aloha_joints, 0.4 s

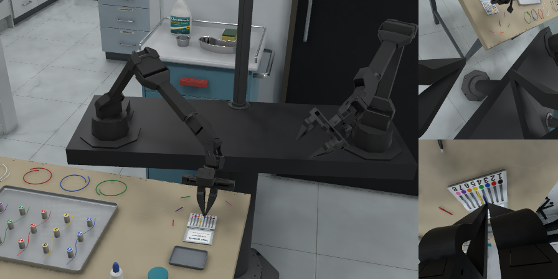R joints 48 39 78 -28 52 71, 482 -110 38, 44 -7 -90, 12 99 -2, 2. L joints 33 -11 131 56 36 125, 312 185 170, 17 -70 -70, -78 -53 34, 66. Camera 1564 -88 953, -85 -1 -52, -3 100 3
[0.579, -0.185, 2.294, 0.975, 0.635, 2.185, 1.00, 0.844, 0.674, 1.369, -0.493, 0.903, 1.235, 0.03]

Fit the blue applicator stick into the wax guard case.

[0.579, -0.185, 2.294, 0.975, 0.635, 2.185, 1.00, 0.844, 0.690, 1.369, -0.508, 0.875, 1.246, 0.00]
